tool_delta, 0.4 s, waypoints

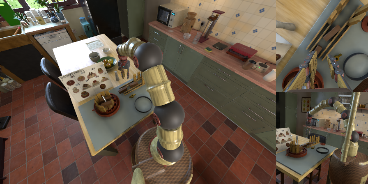R -117 686 653, 0 100 0, 97 0 -26, 30. Base. Camera 911, 0 83 56, 100 0 0

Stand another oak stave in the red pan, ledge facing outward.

R581530510500500551500 B500500500
